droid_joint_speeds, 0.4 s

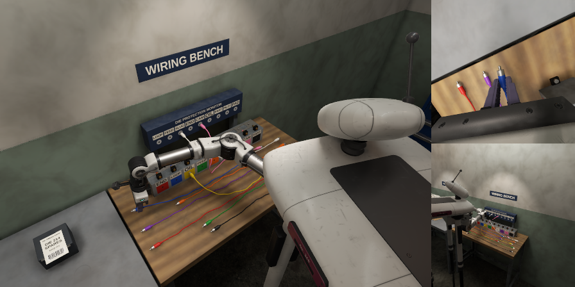R joints -24 95 -91 76 -85 80 0, 519 578 949, -3 17 -98, 98 18 0, 13. Torso joints 656. Base. Camera -212 439 1872, 73 -19 -65, -26 -97 -1

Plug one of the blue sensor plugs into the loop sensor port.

[0.39, 0.15, 0.02, 0.59, -0.06, 0.04, 1.35, 1.00, -0.001, 0.000, 0.000, 0.000]
